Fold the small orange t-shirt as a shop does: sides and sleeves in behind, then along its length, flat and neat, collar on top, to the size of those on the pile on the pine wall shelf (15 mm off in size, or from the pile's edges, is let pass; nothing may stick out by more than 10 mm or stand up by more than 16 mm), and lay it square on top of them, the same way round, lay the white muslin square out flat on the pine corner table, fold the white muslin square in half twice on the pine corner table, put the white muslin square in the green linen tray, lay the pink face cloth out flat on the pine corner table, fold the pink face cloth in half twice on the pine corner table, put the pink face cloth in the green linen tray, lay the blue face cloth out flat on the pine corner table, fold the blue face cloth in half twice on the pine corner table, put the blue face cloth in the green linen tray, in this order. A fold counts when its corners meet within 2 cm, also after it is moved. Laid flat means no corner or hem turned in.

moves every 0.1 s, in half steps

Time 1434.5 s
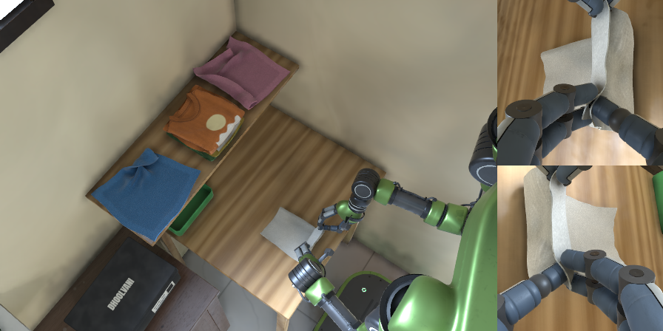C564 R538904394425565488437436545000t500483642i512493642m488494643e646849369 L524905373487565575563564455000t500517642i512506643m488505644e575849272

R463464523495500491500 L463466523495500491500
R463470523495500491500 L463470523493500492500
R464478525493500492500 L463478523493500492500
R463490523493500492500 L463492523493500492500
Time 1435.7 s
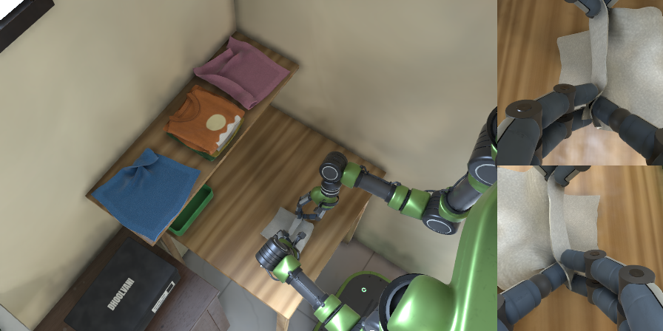C564 R522907404434573482430449550000t500483642i512493642m488494643e622852381 L508908383496573568570551450000t500517642i512506643m488505644e559852292

R474526517496500493500 L474526515496500495500
R475524515496500495500 L475524515496500495500
R479522513496500495500 L479522513
R481520513 L481520513497500497500
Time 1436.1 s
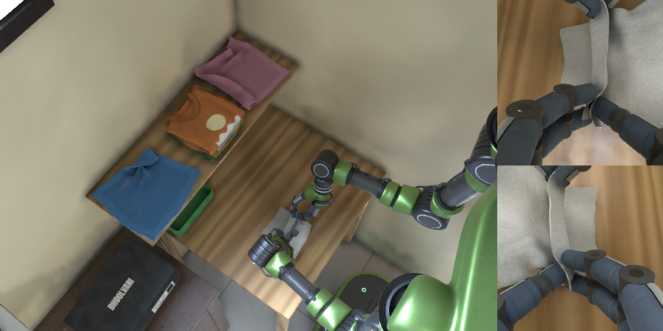C564 R517912407436575480428453551000t500483642i512493642m488494643e616851385 L504912386498574567572548449000t500517642i512506643m488505644e554851297

R481520513 L482520510
R482518510 L482518510
R484516510 L484516510
R486514509 L486514509
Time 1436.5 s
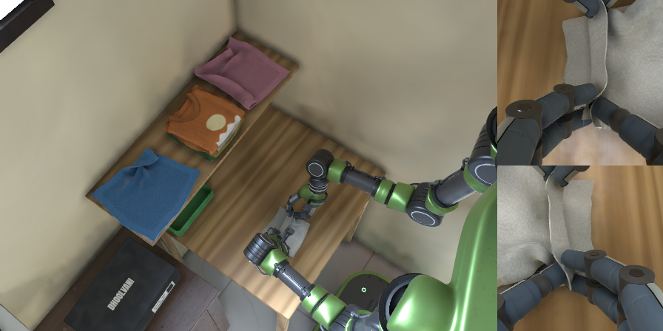C564 R514915409437575480428453551000t500483642i512493642m488494643e612850387 L501915388499575566572547449000t500517642i512506643m488505644e550851300

R488514508 L488512508
R488512508 L489512506
R488512508 L489512506
R489510506 L489510506
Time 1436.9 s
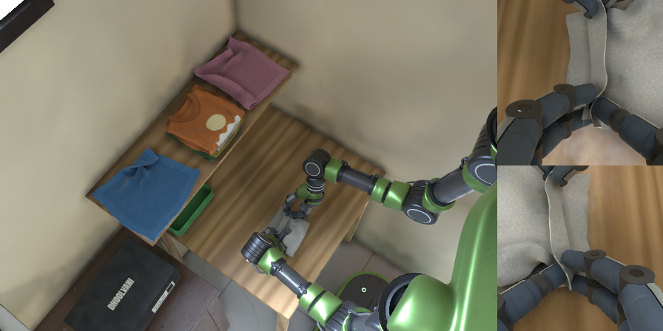C564 R512917410437575480428453551000t500483642i512493642m488494643e609850389 L499918389499575566572547448000t500517642i512506643m488505644e548850302

R491510505 L489510506
hold
hold
R500500500
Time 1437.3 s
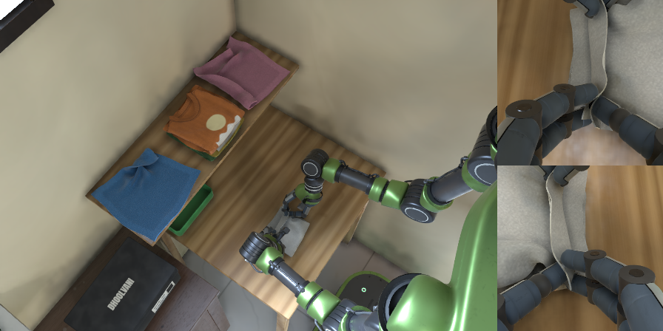C564 R511918411437575480428453551000t500483642i512493642m488494643e608850390 L498919390498575566572547449000t500517642i512506643m488505644e547850304

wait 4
R502498499 L502498499
hold
hold
R500500500 L500500500
R497504503 L497504503
R493506504 L493506504
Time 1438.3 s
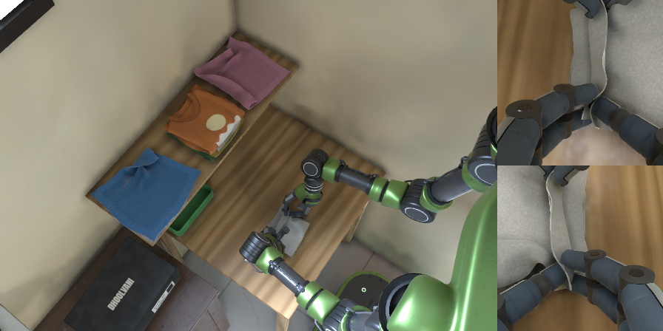C564 R511918411437575480428453551000t500483642i512493642m488494643e607849390 L497919390498575566572547449000t500517642i512506643m488505644e547850304

R492508507 L491506505
R489508506 L489506506
R491506505 L491506505
R493504504
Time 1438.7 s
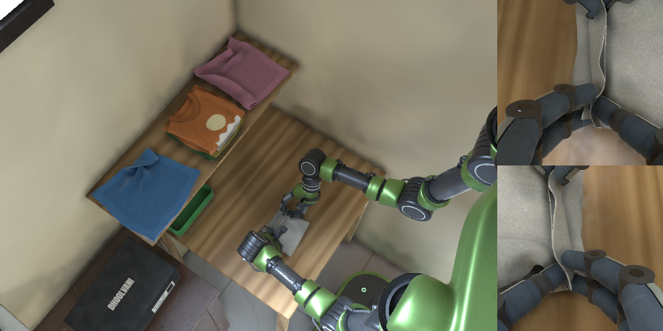C564 R509920412437575480428453551000t500483642i512493642m488494643e605849391 L496920391499575566572547448000t500517642i512506643m488505644e545849305

L496502501
hold
hold
hold
R500498500i500485491m500484489 L500498500i500517489
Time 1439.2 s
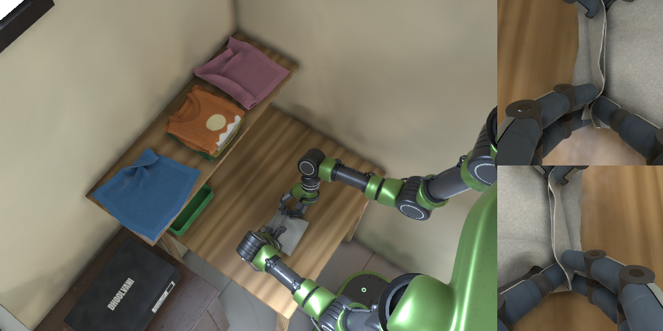C564 R509920412437575480428453551000t500483642i512493642m488494643e605849391 L495920391498575566572547449000t500517642i512506643m488505644e544849306

R498496501t500514495i500496497m500495495 L498496501t500484494i500506495m500506495
R499494503t500500501i500518503m500516502 L498494501t500499500i500484502m500484502
R499494503t500489503i500528504m500526503 L496494501t500510503i500470503m500471503
R497492503t500486504i500527504m500533503 L496494501t500514504i500472503m500471503
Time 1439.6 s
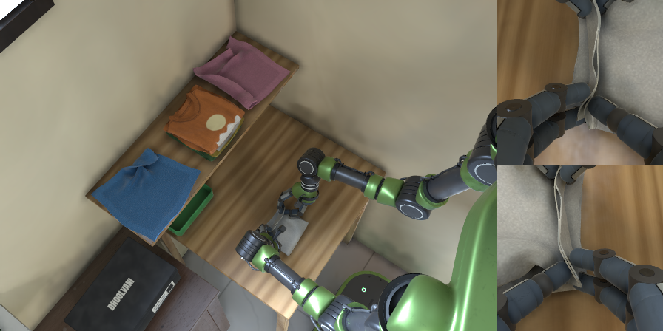C564 R508920413437575480428453551005t500483643i512505644m488504644e604849392 L495920392498575566572547449005t500517642i512495645m488495645e544849306

R497492503t500487503i500525502m500526502 L496494501t500514503i500475502m500475502
R497492503t500494501i500514501m500514501 L496494501t500506501i500488500m500488500
R497494503i500507500m500505500 L496494501m500495500
R497494503i500502500 L496494501t500501500i500499500
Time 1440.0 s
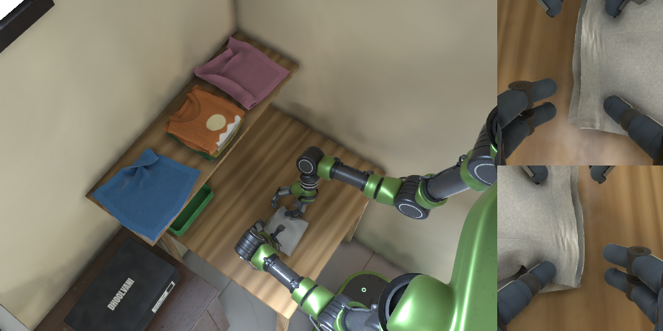C564 R508919413437575480428453551040t500471645i512527646m488528647e604848392 L494919392498575566572547449039t500529645i512472646m488472647e543849307

R497494503 L496494501
R497492503 L496494501
L496494501
R498494501
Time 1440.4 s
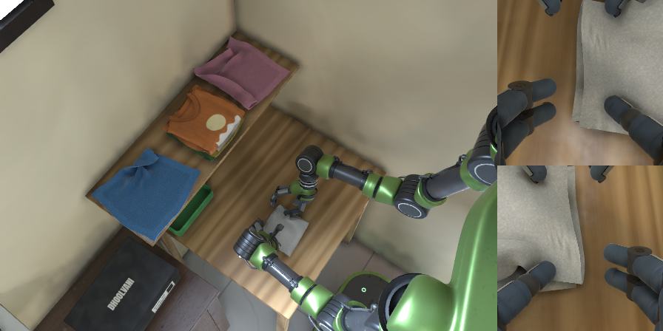C564 R507918414437575480428453551041t500470645i512528646m488528647e603848393 L493918393498575566572547449040t500529645i512472646m488472647e543848307

hold
L500498500
hold
hold
R502492495 L508492504
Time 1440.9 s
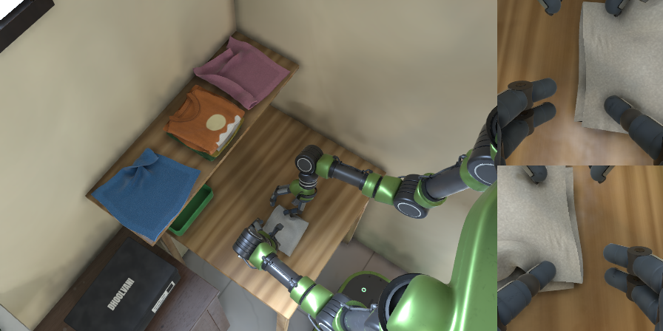C564 R507918414437575480428453551041t500470645i512528646m488528647e603848393 L493918393498575566572547449040t500530645i512472646m488472647e542848307

R503488490 L513486508
R502492487 L520490516
R502500487 L523496518
R501508489 L520504514
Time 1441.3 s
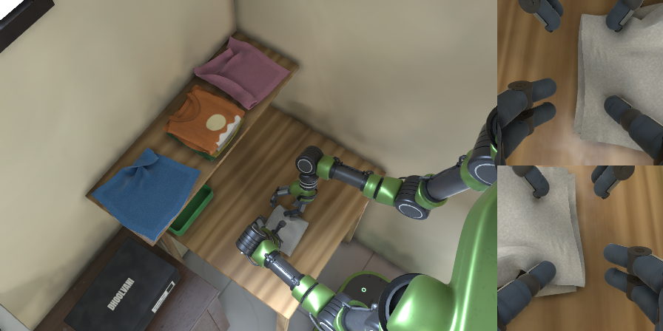C564 R507917412437575480428453551041t500470645i512528646m488528647e604848392 L495917395498575566572547449040t500530645i512472646m488472647e543848308

R502512493 L511510509
R501514496 L505512502
R501512497 L503512501
L502508499
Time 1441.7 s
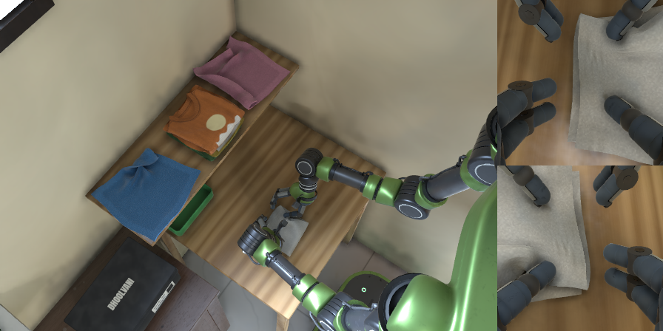C564 R507919412437575480428453551040t500471645i512528646m488528647e603848392 L496919396498575566572547449040t500530645i512472646m488472647e543848308

R502504499
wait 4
Rt500501500
L502500499
R500502500 L502502499
R500504500t500500501 L502504499
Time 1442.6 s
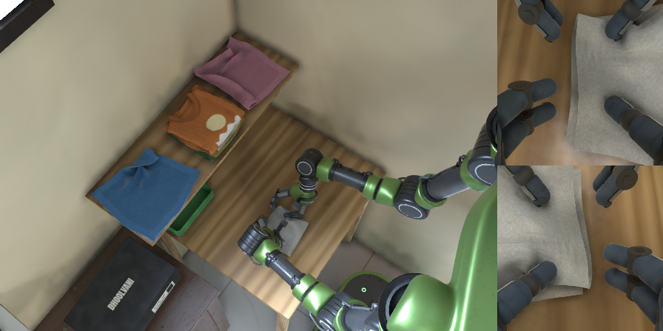C564 R507920412437575480428453551040t500471645i512528646m488528647e603848392 L496920396498575566572547449040t500530645i512472646m488472647e543848308

hold
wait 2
Rt500498500
hold
R501502497
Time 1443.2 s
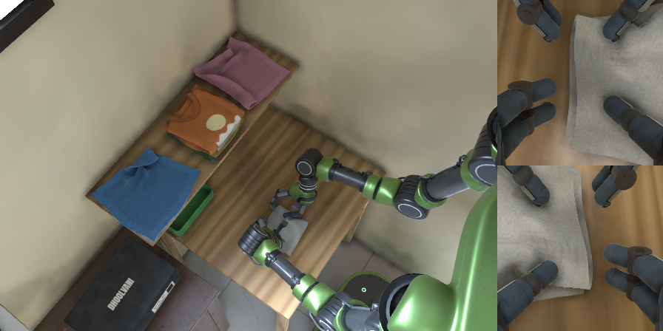C564 R507920412437575480428453551039t500472645i512528646m488528647e603848392 L496920396499575566572547448039t500529645i512472646m488472647e543848308

R500502494t500497500 L499502496
R499502490 L497502491
R495502480 L494502481
R490502470 L490502470t500501501
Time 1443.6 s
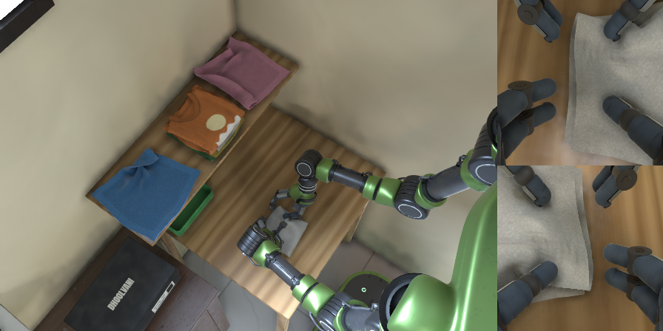C564 R506920411437575480428453551039t500472645i512528646m488528647e603848392 L496920395499575566572547449039t500528645i512472646m488472647e543848308

R486500460t500496501 L486502460
R485500456 L485500455t500502501
R484500453 L484502453
R485502455t500496501 L484502453t500503501
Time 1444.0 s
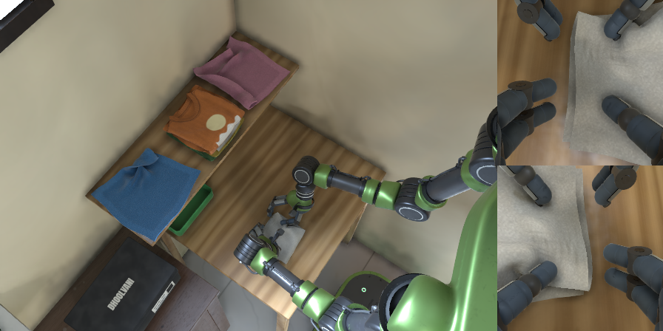C564 R504920404437575480428453551039t500472645i512528646m488528647e603848390 L493920388499575566572547449038t500527646i512472646m488472647e544849305

R484502453 L485502455
R485502455t500496501 L485502455
R486502460 L487502462t500504500
R491502473 L491502473
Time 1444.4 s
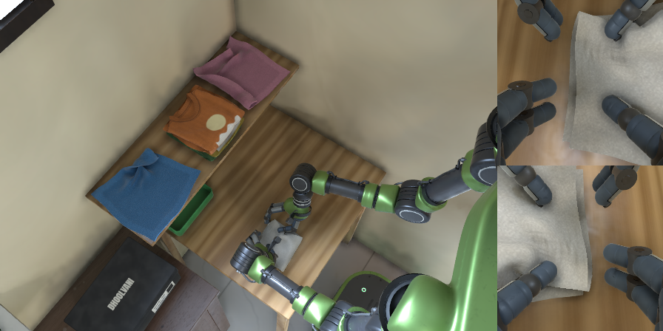C564 R501920399437575480428453551040t500471645i512528646m488528647e602848389 L491920383499575566572547449038t500528646i512472646m488472647e545849303

hold
Rt500496501
Lt500504501
hold
hold
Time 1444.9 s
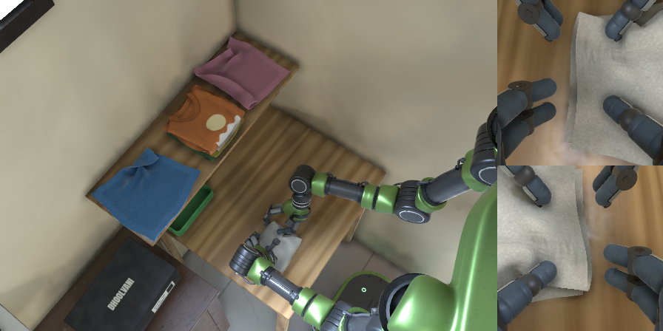C564 R501920397437575480428453551040t500471645i512528646m488528647e602848388 L490920381499575566572547449039t500529645i512472646m488472647e545849302

R496502482t500496501 L496502482t500504501
R491502467 L491502467
R485502456 L487502456
R483502451 L483502451
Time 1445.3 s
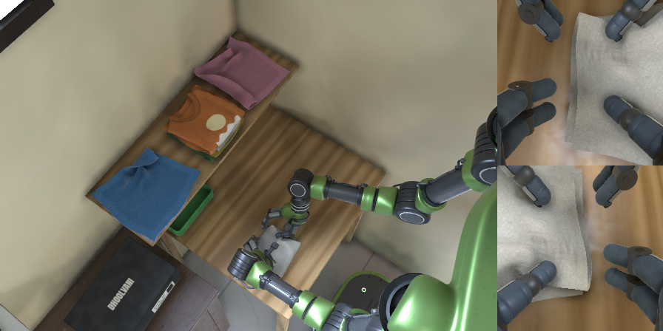C564 R499920393437575480428453551040t500471646i512528646m488528647e601848388 L488920377499575566572547449040t500529646i512472646m488472647e545850301

R483502449 L483502449t500504500
R483504449t500496501 L483502449
R483504449 L483502451
R483502451 L483502451
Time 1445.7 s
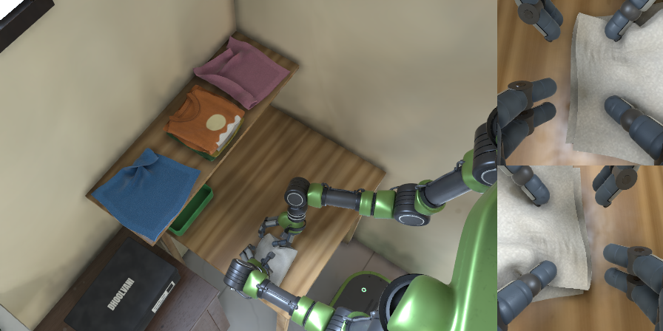C564 R496920386437575480428453551040t500471646i512528646m488528647e600848386 L485920370499575566572547449040t500530645i512472646m488472647e546850299

R483502449 L483502451
R483504449 L483502449t500503501
R483504449 L483502449
R483504449 L483502449
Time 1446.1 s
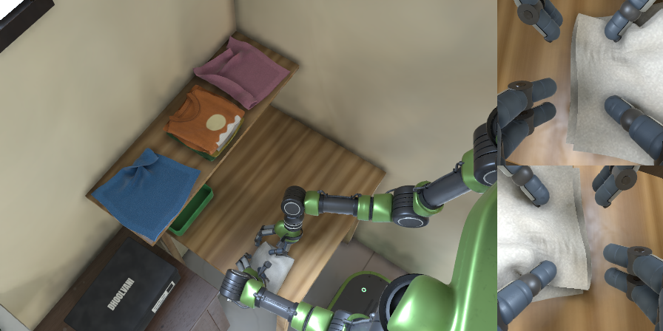C564 R493920379437575480428453551040t500471646i512528646m488528647e598848385 L483920363499575566572547449040t500530645i512472646m488472647e546850297

R483504449 L483504449
R483504449 L483504449
R483504449 L483504451t500503501
R483504449 L483502449t500503501
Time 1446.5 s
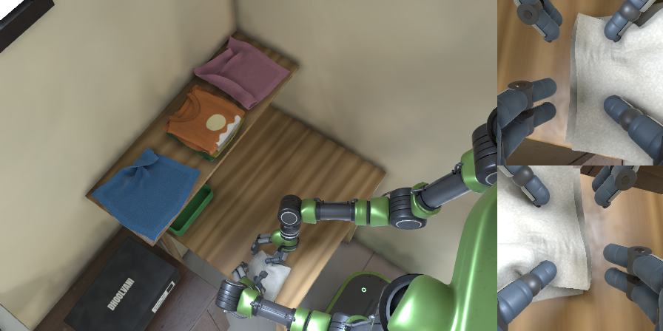C564 R490920371437575480428453551040t500471646i512528646m488528647e596847383 L479920355499575566572547449040t500529645i512472646m488472647e546850296

R483504451t500495500 L483502451
R483504451 L481502451
R486502458 L486502458
R491502467 L489502468
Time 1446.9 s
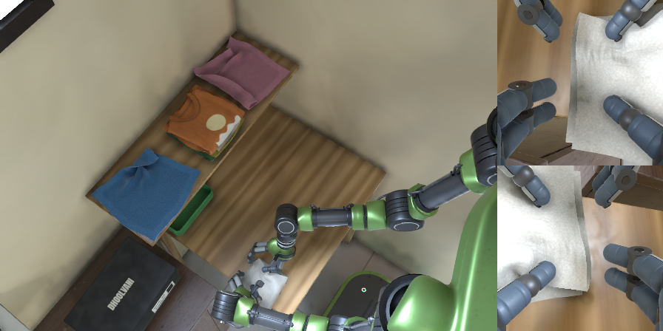C564 R487920364437575480428453551041t500470645i512528646m488528647e593846381 L477920348499575566572547449040t500529646i512472646m488472647e545850295

R495504480t500496501
L499502490
Rt500497501
hold
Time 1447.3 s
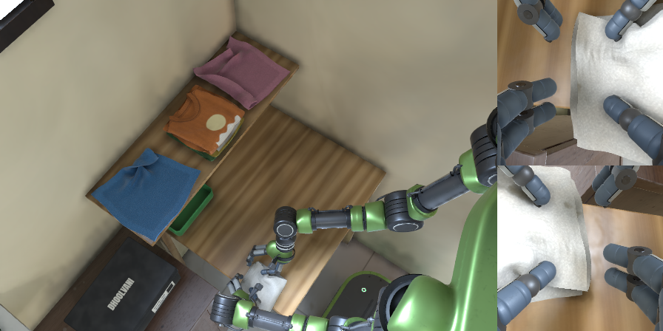C564 R487920362437575480428453551040t500471645i512528646m488528647e592846381 L476920346499575566572547449040t500529646i512472646m488472647e545850295

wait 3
Lt500504500
Li500499500m500499500
L502496499501502502500t500514500i500491500m500491500
L502486499501504504500t500525499i500483500m500483500
L502476499503508508500t500529498i500482500m500482500
L504470499503510508500t500526498
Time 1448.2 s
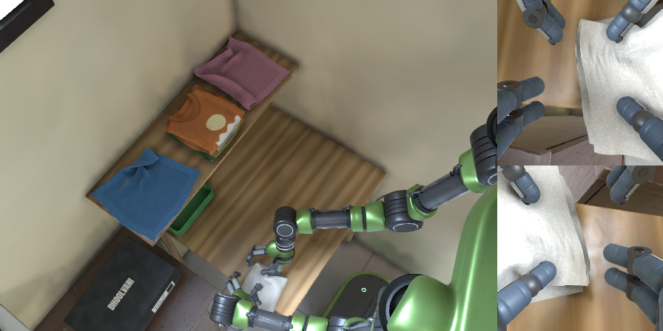C564 R486920362437575480428453551040t500471645i512528646m488528647e592846381 L476918346498575567570548448068t500545645i512459647m488459647e545850295

R504502499 L504470492504514511500t500519498i500494500
L504474486505520515500
L503478478506526519500t500503499
Rt500497501 L502480476507530521500t500491501
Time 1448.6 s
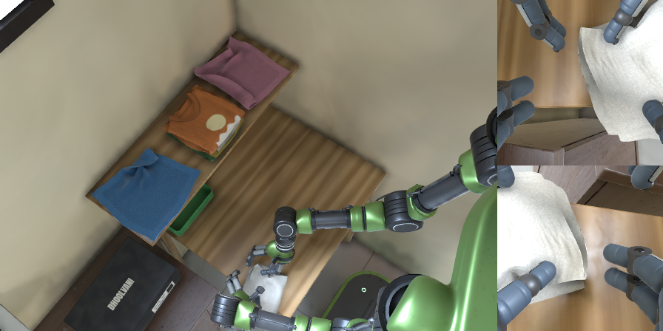C564 R486920362437575480428453551040t500471645i512528646m488528647e592846380 L476914344500573568562554443092t500563643i512453647m488453647e548851294

L502480474508530523500t500487502
L502480474510530522500t500487502
Rt500497501 L502482474508530523500
L502484474508532523500
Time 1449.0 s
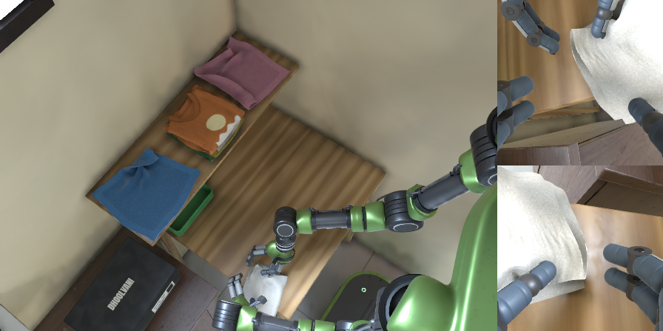C564 R486920362437575480428453551040t500471646i512528646m488528647e592846380 L476911340503570572544563437079t500550645i512453647m488453647e550851292

L502490474508532525500
L502496474508534525500
L500500475508534525500
L500504475509534527500
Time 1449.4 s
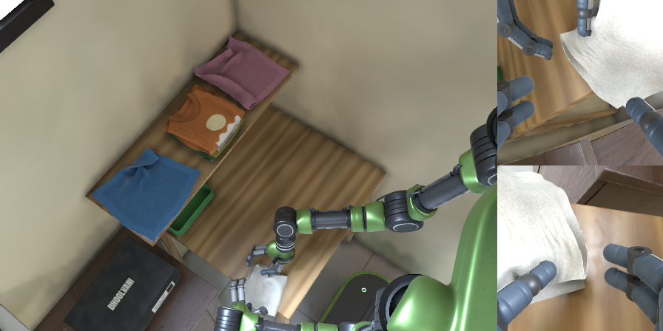C564 R487920362437575480428453551040t500471646i512528646m488528647e592846380 L476910336507567574524571434078t500549645i512453647m488453647e552851292

L500508475509534527500
L500508475509536527500
L500510475509536527500
L501514478508534525500
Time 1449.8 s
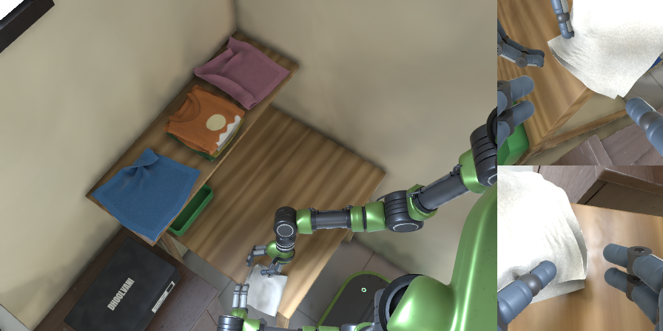C564 R487920362437575480428453551040t500471646i512528646m488528647e592846380 L476911332512564576501576435078t500549645i512453647m488453647e554851291

L502520482508530523500
L503528490507526521500
L505534496506524517500
L507540502505520515500
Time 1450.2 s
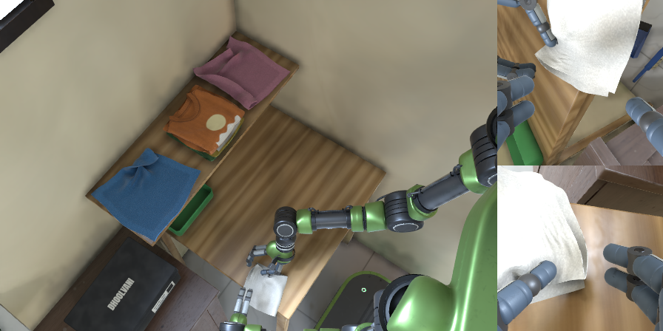C564 R487920362437575480428453551040t500471646i512528646m488528647e592846380 L476915330517563576482578440078t500549645i512453647m488453647e554851291

L506544504505518515500
L506546506505518515500
L507548508505518513500
L507546508503518514500
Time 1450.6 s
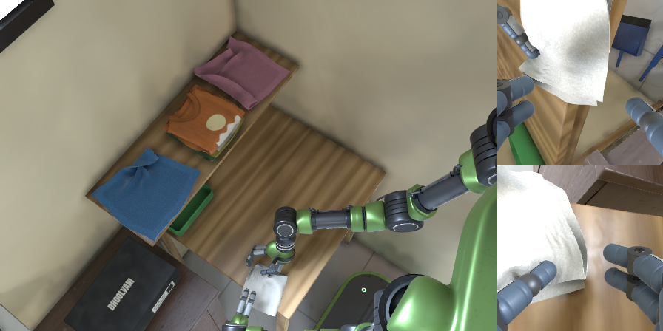C564 R487920362437575480428453551040t500471646i512528646m488528647e592846380 L477922331520562576470578445078t500549645i512453647m488453647e554851291

L506538506502514512500
hold
Rt500497500
hold
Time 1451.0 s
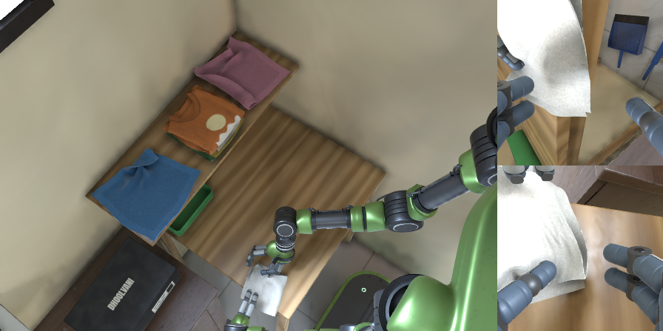C564 R486920362437575480428453551040t500471646i512528646m488528647e592846380 L477927332522562575463577447078t500549645i512453647m488453647e553851291

hold
hold
L504502505
L506504511
L508504516
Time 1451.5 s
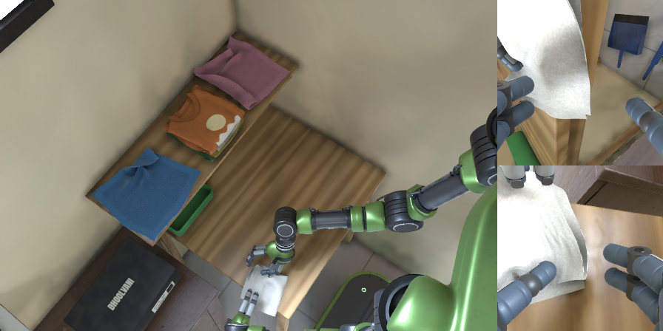C564 R486920362437575480428453551040t500471645i512528646m488528647e592846380 L478928333522562575463576447078t500549645i512453647m488453647e553851291

Rt500496501 L506506517
L505508513
L503510508
L503512503
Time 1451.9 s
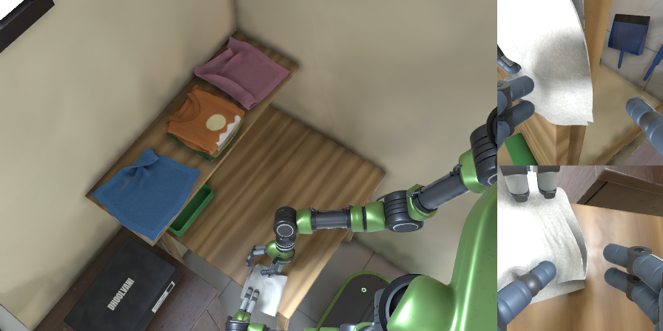C564 R486920362437575480428453551040t500471645i512528646m488528647e592846380 L478929335522562575463576447078t500549645i512453647m488453647e553851291

L503512503
L499508503
L495504504
Rt500497501 L491500505
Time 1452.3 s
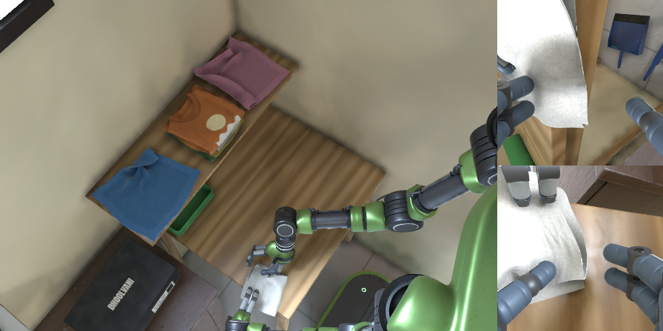C564 R486920362437575480428453551040t500471645i512528646m488528647e592846380 L478931335521562575463576447078t500549645i512453647m488453647e552851291

L491500505
L492500507
L491500505
L493498504
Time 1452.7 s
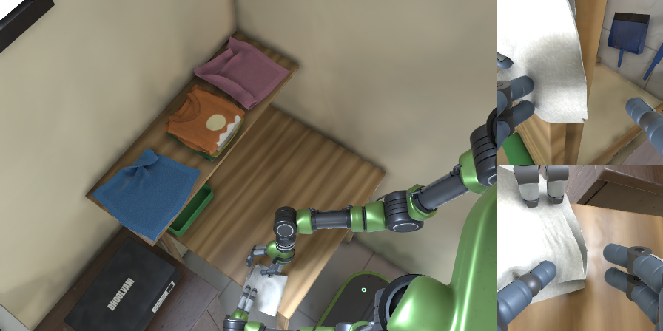C564 R486920362437575480428453551040t500471646i512528646m488528647e592846380 L476931336522562575463576447078t500549645i512453647m488453647e550851292

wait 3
Rt500497500
hold
hold
L502502499
L503504501
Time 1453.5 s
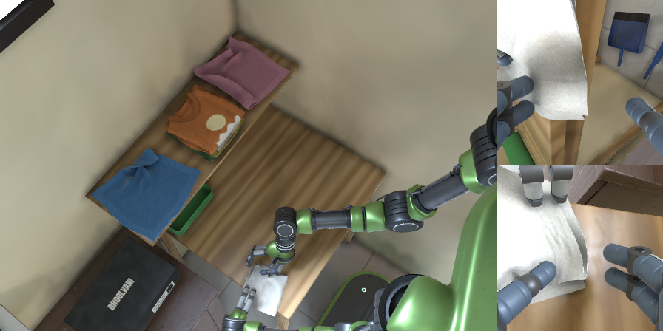C564 R486920362437575480428453551040t500471645i512528646m488528647e592846380 L475931336522562575463576447078t500549645i512453647m488453647e550851292

L499504503
Rt500497501 L497502503
L493500504
L493498504
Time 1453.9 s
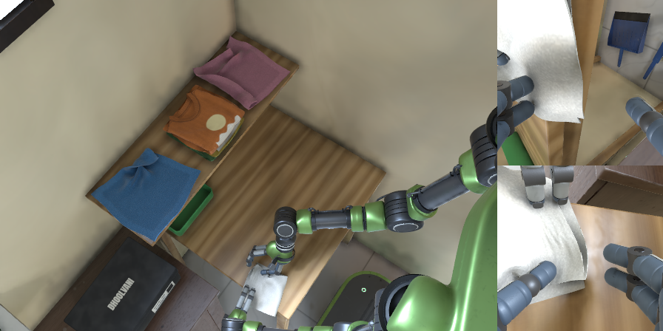C564 R486920362437575480428453551040t500471645i512528646m488528647e592846380 L475932337522562575463576447078t500549645i512453647m488453647e549851292

L493498504
L493498504
hold
hold
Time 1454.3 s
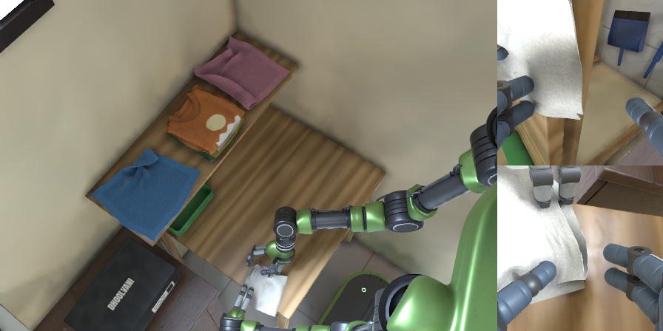C564 R486920362437575480428453551040t500471645i512528646m488528647e592846380 L473932337522562575463576447078t500549645i512453647m488453647e547851292

hold
hold
R502494499 L500494500
R502484499 L499488498
R502476499 L499484498
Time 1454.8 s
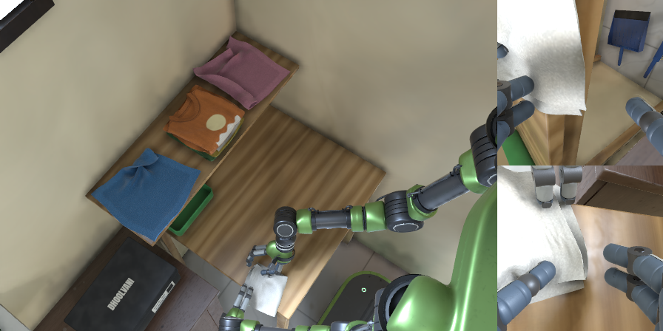C564 R486919362437575480428453551042t500469646i512528646m488528647e592846380 L473931337522562575463576447078t500549645i512453647m488453647e547851292

R502472499t500499500 L501482496502500499500
R499472498t500502500 L502484493505500496500
R494476496 L503488490509500495500
R480480490 L504494488512500492500
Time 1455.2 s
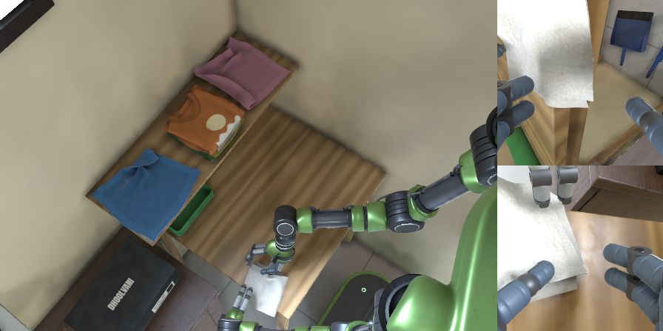C564 R486915361437575480428453551041t500470646i512528646m488528647e593846380 L473929337522561576464578449078t500549645i512453647m488453647e547851292

R466488482 L506498485515500489500
R456494475 L505498484517500488500
R448498471 L507498483519500487500
R448502471 L507498483519500487500
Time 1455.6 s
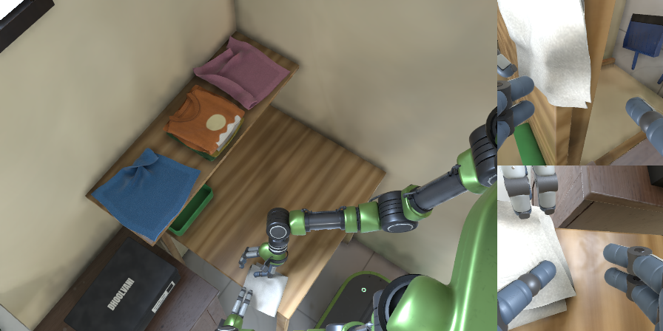C564 R480914358437575480428453551041t500470646i512528646m488528647e586843379 L474928334526552581469584456078t500548645i512453647m488453647e544850291

R453504474 L507498483519500487500
R464510481 L507498483517500488500
R474514486 L507498483517500488500
R487518492 L507498483517500488500
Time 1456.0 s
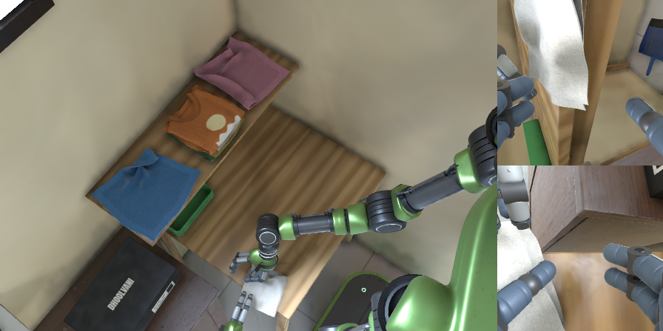C564 R473915355437575480428453551041t500470646i512528646m488528647e578839378 L474928332529543586474589463078t500548645i512453647m488453647e540849290

R495520498 L507498483517500488500
R502516499 L507498489514500491500
hold
hold
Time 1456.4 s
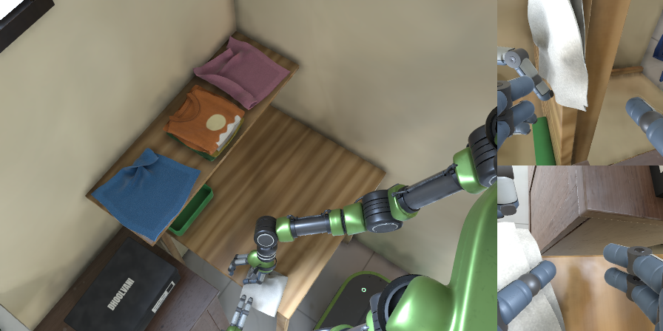C564 R472918354437575480428453551041t500470646i512528646m488528647e575837378 L475928330531533589480594472078t500548645i512453647m488453647e535848289

hold
L502498499
hold
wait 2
R503500501 L496498508t500491500i500508500m500509500
